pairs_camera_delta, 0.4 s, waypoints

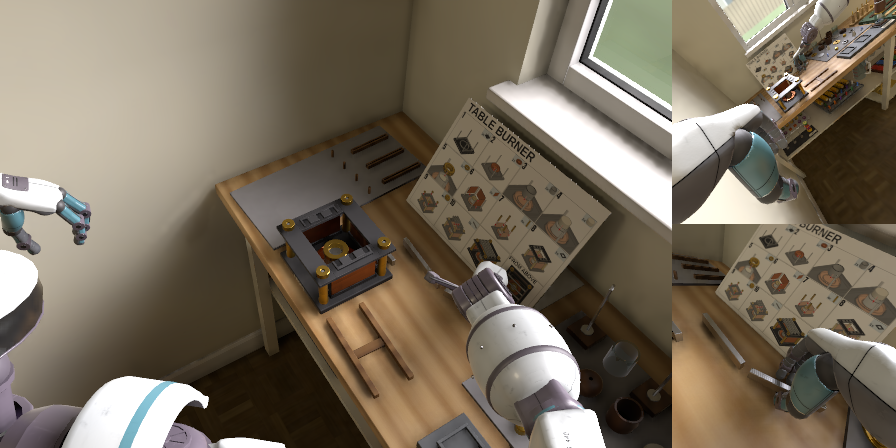R 295 171 1289, -7 57 82, 60 -63 49, 22, tips 21 37 153, 33 79 155, 9 79 155. L -519 29 1105, 1 66 75, -93 28 -23, 58, tips 21 -19 153, 30 -97 154, 6 -97 155. Base. Camera 1100, 0 -66 -75

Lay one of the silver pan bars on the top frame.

R: position x=+0 y=-2 z=-2 rotation rx=+0.2 ry=+0.0 rz=+0.0 grip=-13 thumb thumb_x=+0 thumb_y=+6 thumb_z=+1 index index_x=+0 index_y=-11 index_z=+0 middle middle_x=+0 middle_y=-8 middle_z=+0 | L: position x=+0 y=+0 z=+0 grip=-1 thumb thumb_x=+0 thumb_y=+0 thumb_z=+0 index index_x=+1 index_y=+0 index_z=+0 middle middle_x=+0 middle_y=+0 middle_z=-1 | base forward=+0 left=+0 turn_left=+0.0
